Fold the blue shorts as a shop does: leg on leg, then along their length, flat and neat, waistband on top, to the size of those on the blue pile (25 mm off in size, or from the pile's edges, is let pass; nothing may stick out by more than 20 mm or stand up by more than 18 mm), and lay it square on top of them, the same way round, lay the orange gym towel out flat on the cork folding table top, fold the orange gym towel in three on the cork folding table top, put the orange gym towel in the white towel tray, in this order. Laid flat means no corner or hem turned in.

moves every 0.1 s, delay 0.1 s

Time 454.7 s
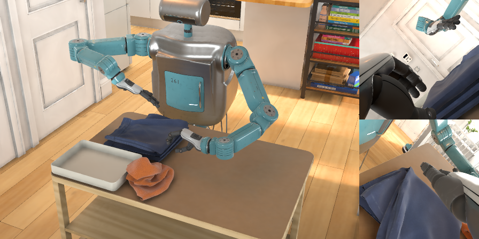C528 R455721702509600501594492467030t557604574i527644597m505654602e384677764 L496734642432567531560575472030t515476624i521431625m504431626e588716670

R518507501501498493500t497501500
R517507500501499492500
R517508500500499492500t499500500
R516509501500498492500
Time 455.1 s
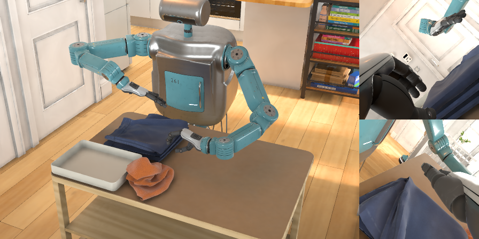C528 R463724703520598502593482469029t554605574i527644597m505654602e385680761 L496734642432567531560575472030t515476624i521431625m504431626e588716670

R516510501500498492500
R516511500500498492500
R515511500500498492500
R515512501501498491500
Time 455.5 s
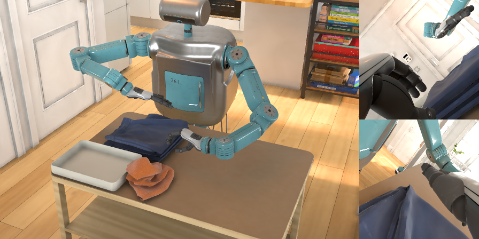C528 R470728703531595503592471472030t555604574i527644597m505654602e386686759 L496734642432567531560575472030t515476624i521431625m504431626e588716670

R515513501501498491500
R514514501500498491500
R513514500500499491500
R513515500501499491500e505517498
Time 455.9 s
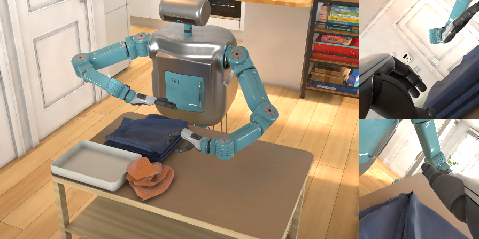C528 R478734703544589505587458475030t555604574i527644597m505654602e389696758 L496734642432567531560575472030t515476624i521431625m504431626e588716670

R512516500501498491500
R511516501500498491500
R510516501500498493500
R510517500500499496500
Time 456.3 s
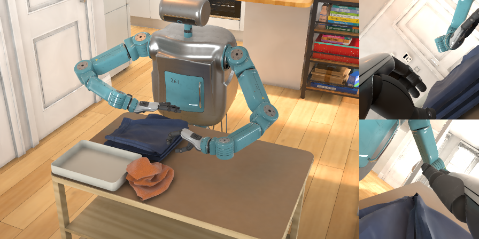C528 R482740703554584507582449476030t555604574i527644597m505654602e391702757 L496734642432567531560575472030t515476624i521431625m504431626e588716670

R510518500
R507519500
R504519500
R502519500
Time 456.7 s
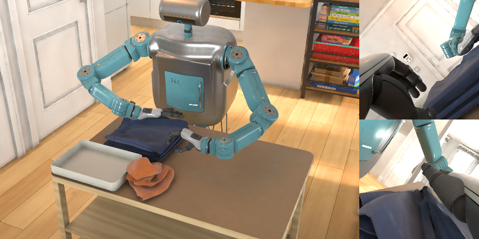C528 R486747703556582507581447477030t555604574i527644597m505654602e394709756 L496734642432567531560575472030t515476624i521431625m504431626e588716670

R501518500
R500516500e503505499
R500513500
R500510500
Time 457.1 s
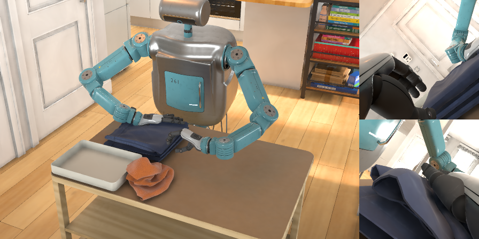C528 R487755703556583507582447477030t555604574i527644597m505654602e396712756 L496734642432567531560575472030t515476624i521431625m504431626e588716670

R499508501
R500507501
hold
hold
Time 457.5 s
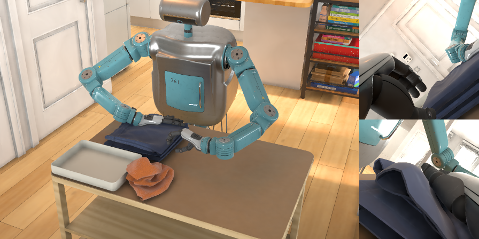C528 R486756703553585506583450477030t555604574i527644597m505654602e396711756 L496734642432567531560575472030t515476624i521431625m504431626e588716670

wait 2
R501500501t500500501m499499500
R501496501
R501489501
R500483501
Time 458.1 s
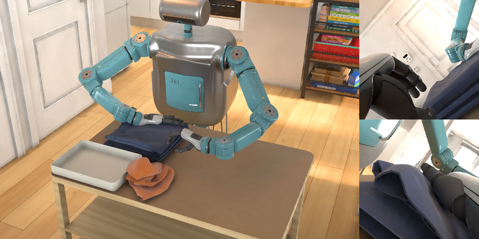C528 R486755703554584506583449477029t556604575i527644597m504653602e396711756 L496734642432567532560575472030t515476624i521431625m504431626e588716670

R498477500t501500500m500501500
R495474500
R490478500t499500500
R488484500t497501500e493488505
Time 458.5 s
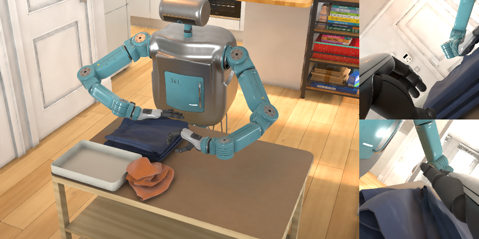C528 R485745703556583507582447477030t557603575i527644597m504654602e393707757 L496734642432567531560575472030t515476624i521431625m504431626e588716670

R489489500
R491493500t499501500
Rt501500500
hold
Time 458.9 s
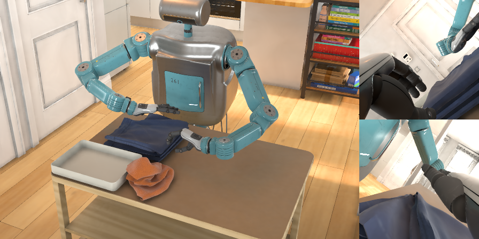C528 R481741704556583507581447477029t554604575i527644597m504654602e391705759 L496734642432567531560575472030t515476624i521431625m504431626e588716670

R500500500t499500500
Rt500500499
R499499500t501500500 L500499500t500503500i500497500m500497500
R497494500 L502494499499499498500t500509500i500491500m500491500
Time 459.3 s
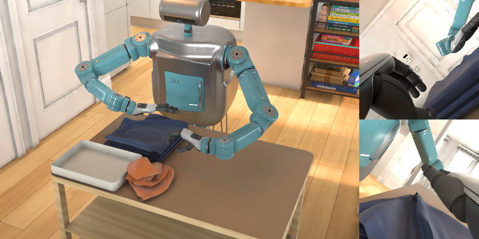C528 R480741704556583507581447477029t554604574i527644597m504654602e391705759 L496734642432567531560575472030t515476624i521431625m504431626e588716670

R495487500 L504487497499496497500t500510500i500490500m500491500
R492478501 L506479495498494495500t500507500
R488472501 L506473494498492494500
R484467500500501501500 L505470492498489492500e522476497
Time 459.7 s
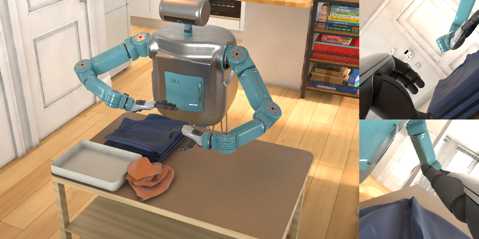C528 R478735704556583507581447477030t556604574i527644597m504654602e390702760 L497729641434570527565571474048t515485624i521421625m504422626e592713669

R482466500500503501500 L503472491498487491500e522474497
R481469500499506502500 L501478491499486491500
R481474500499509503500e490479520 L497485490501485491500
R481475499499511503500e492479521 L495488489502485491500
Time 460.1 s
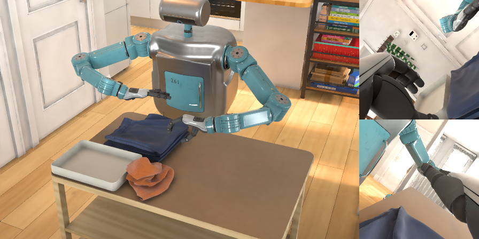C528 R471722704555584504581448473030t556604574i527644597m504654602e386694765 L499718637440579514577562485050t515486624i521420625m504421626e600703668

R481476499499512503500e494482522 L495488489502485491500
R482478498498512503500e495483522 L495489488502484491500
R482479498498511503500 L494490488502484491500
R482480497498511503500 L493491487502485491500
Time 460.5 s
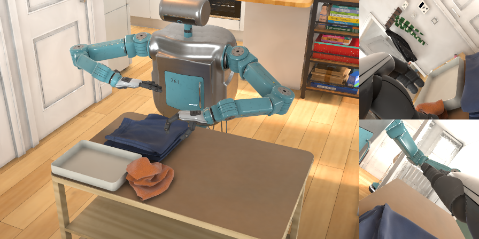C528 R463711703550586493578451461030t556604574i527644597m504654602e383686774 L497713631449586503586550505050t515486624i521420625m504421626e602694666

R482482497498511504500 L492492486502485491500
R483483496498511504500 L491493486502484491500
R483484495499512503500 L491494485502484491500
R483487495499512503500 L490495484502484491500
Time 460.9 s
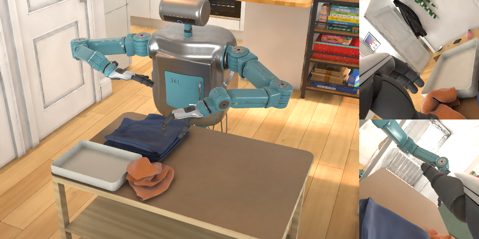C528 R454703701543589482572454448030t556604574i527644597m504654602e382680783 L494710625463593495588536529050t515486624i521420625m504421626e597685662

R483489495498511504500 L489495483502484490500
R484490494498511504500 L487496483502485490500
R485492493498511503500 L487497483502485491500
R486495494499510503500 L488498485501486492500e474486493
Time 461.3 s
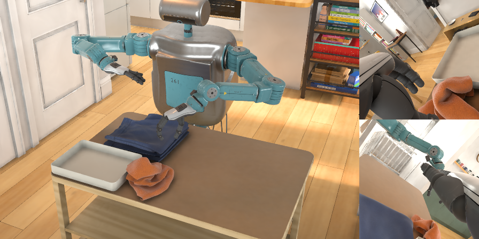C528 R447698698535590474566457439030t556604574i527644597m504654602e382677787 L490708618476597492585525547050t515486624i521420625m504421626e589681658

R489497495499508503500 L489498487501489494500
R492499496499506502500 L491498490501492495500
R494500496499504501500 L494500493500494496500
L497500496
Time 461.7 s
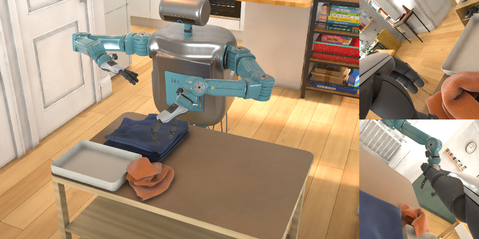C528 R442697696528591469559458432030t556604574i527644597m504654602e382676790 L486708612487599492578515561050t515486624i521420625m504421626e578676656

R499499499500501501500 L499500499500499500500
hold
hold
hold
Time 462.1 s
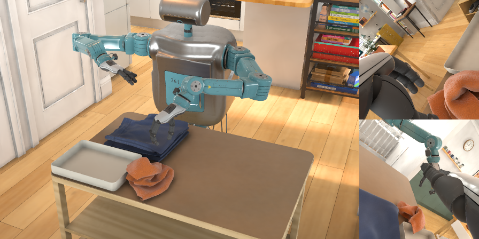C528 R441697695527591468558458430030t556604574i527644597m504654602e382676790 L485708611489599491576514564050t515486624i521420625m504421626e577676656

hold
Rt503498501i499498502m500499500
Rt518481511i498490510m500493506
Rt521452530i496479519m500481515
Rt500425543i496473521m500468519
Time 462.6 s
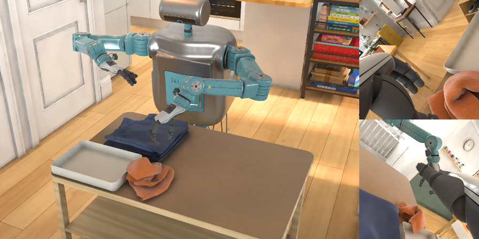C528 R441697695527591468558458430039t572586586i525634607m504645609e382676790 L485708611489599491576514564050t515486624i521420625m504421626e577676656

Rt456410539i497474516m500467515
Rt441429521i498481509m500476508
Rt459460504m500485503
Rt483481497
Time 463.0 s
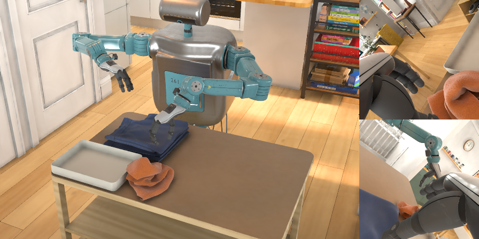C528 R441697695527591468558458430096t524496625i521606623m504610625e382676790 L485708611489599491576514564050t515486624i521420625m504421626e577676656

Rt491492498
hold
hold
R502501494501502500500t499505501i500489502m500494500 L502500499
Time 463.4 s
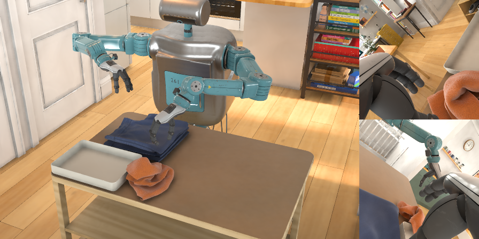C528 R441697695527591468558458430096t516488623i521606624m504607625e382676790 L485708611489599491576514564050t515486624i521420625m504421626e577676656

R503501487502505500500t500511501m500488500 L504500499500501500500
R505501479503508501500t500513501i500491501m500488500 L507499498500502500500
R506502472504511502500t500505501i500495500m500495500 L509499498500503500500
R507504465505513502500m500496500e502491459 L512499497500504501500
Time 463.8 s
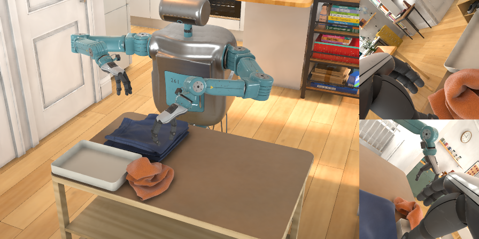C528 R443697689523592469553461424081t515498624i521594625m504595625e382676784 L487707611489599491577514562050t515486624i521420625m504421626e578676656

R508506460506516503500t500497499m500498500 L515499497499504501500
R509508458506517503500t500498498 L516499497499504501500
R509509458506517503500t500502499 L515499497500504501500
R508511459506517503500t500504500 L515499498500504500500
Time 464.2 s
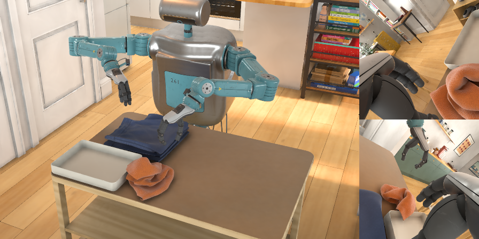C528 R446700672514596474535471411080t515497624i521592625m504593625e384672765 L493707610487599491580516557050t515486624i521420625m504421626e583677657

R507513460506517503500t500504501i500497500m500498500 L515499498500504500500
R507514461506517503500t500502500i500501500m500499500 L516499498500504501500
R507514462506517503500i500501500e526496456 L516500498500504501500
R506515463506518502500m500501500e528496459 L515500499499505500500
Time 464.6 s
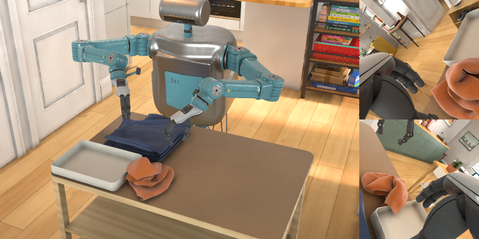C528 R448706656505598481513481403075t515501625i521592625m504592625e392671744 L500706609486599491584517552050t515486624i521420625m504421626e589678658

R505516464506518502500e530498462 L515500499499506500500
R505519465506517501500e532502465 L515499499500506500500
R505522466506517500500e533506468 L516500499501506500500
R505526467505518499500e535509470 L515500500500507500500
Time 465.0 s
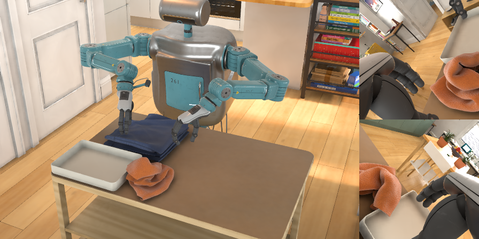C528 R450713641499600490488490401076t515501624i521592625m504592625e404670728 L506706608485598492588517545050t515486624i521420625m504421626e594678660

R504528468505517499500 L515501500500507500500
R503526473504515499500 L513500501500506500500
R502522479503513499500 L511500501500505500500
R501518484503510500500 L508499500500504500500
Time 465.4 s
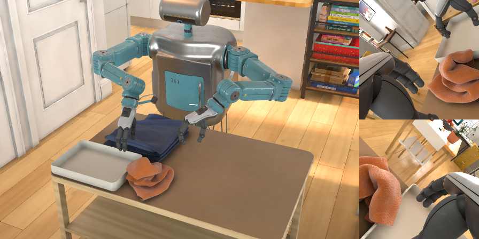C528 R452724629500600498465498406076t515501624i521592625m504592625e419674716 L512707609484598493591518536050t515486624i521420625m504421626e597679662

R501513489502506500500 L506500500
R501507494501503500500 L504501500501501500500
L501500501
R500500500
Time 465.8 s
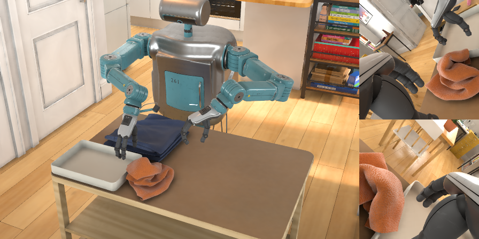C528 R452728625500600501457501410076t515501624i521592625m504592625e428677712 L515706609483598494593517534050t515486624i521420625m504421626e599680662

hold
Rt500503500i500497500m500497500
R500502500499500498500i500498500m500499500
R499504500498500497500t500507500i500496500m500498500
R498507500497500495500t500501500i500499500
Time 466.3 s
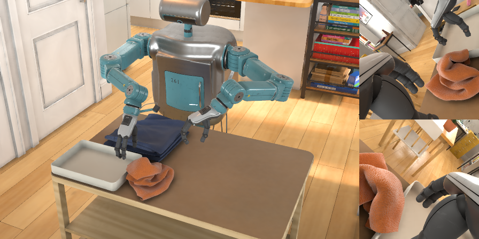C528 R453729625502600499458500409072t515504624i521590625m504591625e427678712 L514706609484598494593517534050t515486624i521420625m504421626e599680662

R498509499497500493500t500504500i500497500m500497500
R498512499496500491500t499500500
R498515500495500490500t500503500m500499500
R499519500496500490500t500499500m500499500
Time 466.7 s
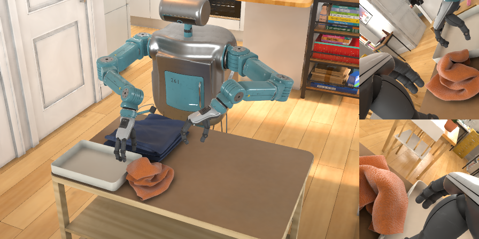C528 R452733624512599494458500409066t515507624i521587625m504588625e422683715 L514706609483598494593517534050t515486624i521420625m504421626e599680662

R500520499497500492500e493512505
R501518499498500495500
R502515500498500497500
R502511500
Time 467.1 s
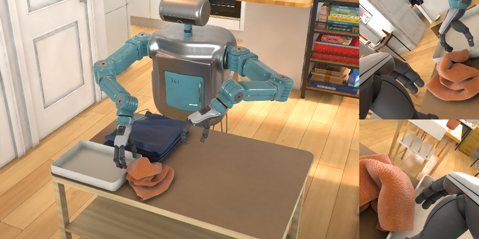C528 R453740624522597490458501409066t515507624i521587625m504588625e420687717 L514706609484598494593517534050t515486624i521420625m504421626e599680662

R502508499499500499500
R502505499
Ri500501500
hold
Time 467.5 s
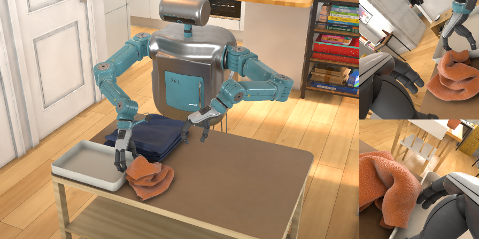C528 R453743624523597489457500410066t515506624i521587625m504588625e420689717 L514706609484598494593517534050t515486624i521420625m504421626e599680662

R500500500
hold
Rt500503500i500497500m500497500
Rt500505500i500495500m500495500
Rt500505500i500495500m500495500
Rt500505500i500495500m500495500
Rt500504500i500495500m500495500
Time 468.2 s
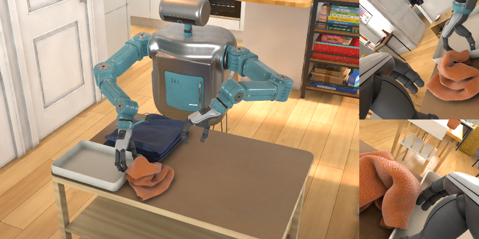C528 R453743624523597489457500409058t515510624i521583625m504583625e420689717 L514706609484598494593517534050t515486624i521420625m504421626e599680662

Rt500504500i501495500m500495500
Rt500504500i501495500m500495500
Rt500504500i500495500m500495500
Rt500504500i500495500m500495500
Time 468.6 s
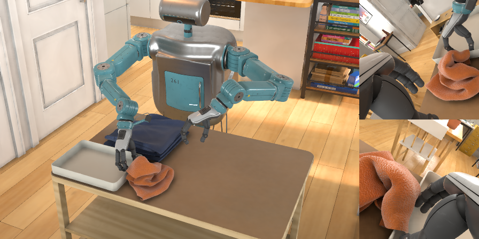C528 R453743624523597489457500410046t515516624i521577625m504577625e420689717 L514706609484598494593517534050t515486624i521420625m504421626e599680662

Rt500504500i500495500m500495500
Rt500504500i500495500m500495500
Rt500504500i500495500m500495500
Rt500504500i500495500m500495500
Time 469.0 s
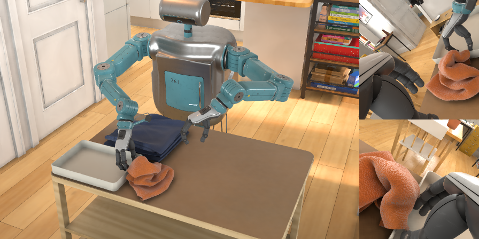C528 R453743624523597489457500409037t516519624i521572625m504571625e420689717 L514706609484598494593517534050t515486624i521420625m504421626e599680662

Rt500504500i500495500m500495500
Rt500505500i500495500m500495500
Rt500505500i500495500m500495500
Rt499505500i500494500m500495500
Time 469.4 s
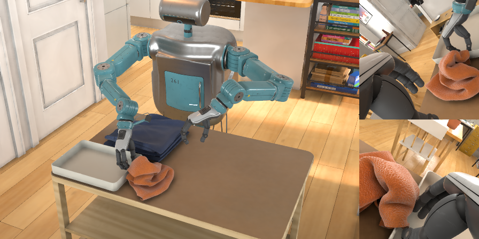C528 R453743624523597489457500409025t516525625i521566626m504564625e420689717 L514706609484598494593517534050t515486624i521420625m504421626e599680662

Rt499505500i500494500m500495500
Rt500505500i500494500m500495500
Rt500505500i500494500m500495500
Rt500505500i500493500m500495500
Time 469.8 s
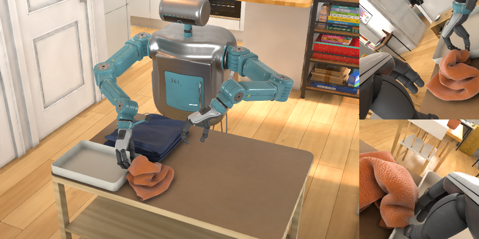C528 R453743624523597489457500409013t515530625i521559626m504558625e420689717 L514706609484598494593517534050t515486624i521420625m504421626e599680662

Rt500506500i500493500m500495500
Rt500506500i500492499m500495500
Rt500506500i500492498m500495500
Rt500506500m500495500
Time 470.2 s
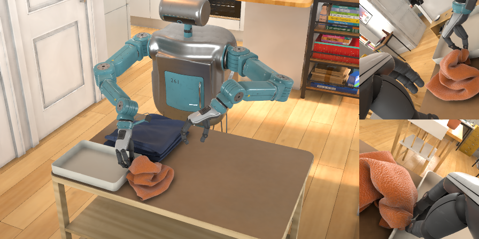C528 R453743624523597489458500409002t515536625i521553626m504552626e420689717 L514706609484598494593517534050t515486624i521420625m504421626e599680662

Rt500507500m500496500
Rt501508499i500497499
Rt501508499
Rt501507497m500497498
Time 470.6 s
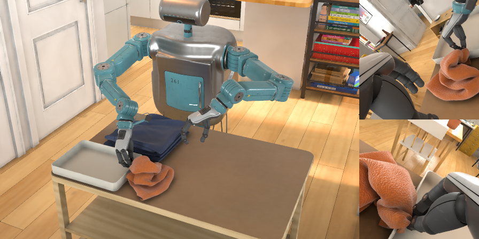C528 R453743624523597489458500409000t514541626i521549625m504549626e420689717 L514706609484598494593517534050t515486624i521420625m504421626e599680662

Rt502511495i499493497m500495497
Rt502516494i499490496m500493497
hold
hold
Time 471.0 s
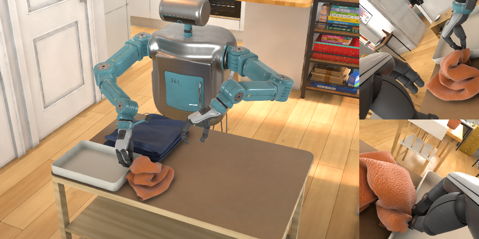C528 R453743624523597489458500409000t514542625i521549625m504547626e420689717 L514706609484598494593517534050t515486624i521420625m504421626e599680662

hold
hold
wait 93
R499498500t503514495m501496497
R499495500501500501500t502499499i499505501m500508500
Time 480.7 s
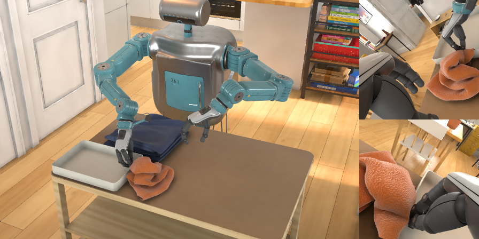C528 R453743624523597489458500409000t514543625i522549625m503547626e420689717 L514706609484598494593517534050t515486624i521420625m504421626e599680662

R498492501t501475501i500526503m498529502
R498490501501500502500t501460500i501539502m500540501
R497488501501500503500t500463500i499535499m501534499
R498485500502500504500t500479498i499521497m502520497
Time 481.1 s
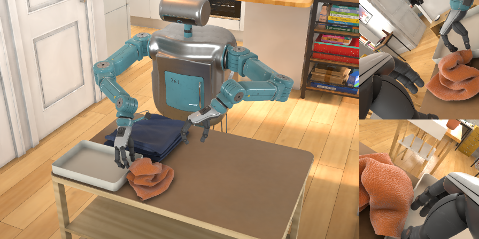C528 R452739624520597490458500409060t515509626i522584628m503584627e420687717 L514706609484598494593517534050t515486624i521420625m504421626e599680662

R499484499502500504500
R500484499502500504500
R502484498502500504500
R503484498502500504500
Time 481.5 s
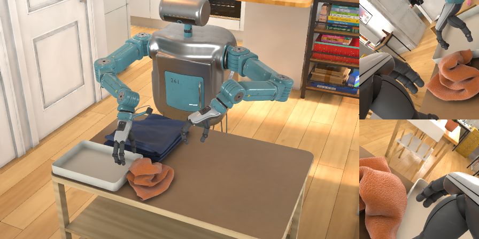C528 R452732624515599493458500409076t515502624i522592625m504593625e422682715 L514706609484598494593517534050t515486624i521420625m504421626e599680662

R505485497502500504500
R507485496502500504500
R509487494502500504500
R511488494502500504500
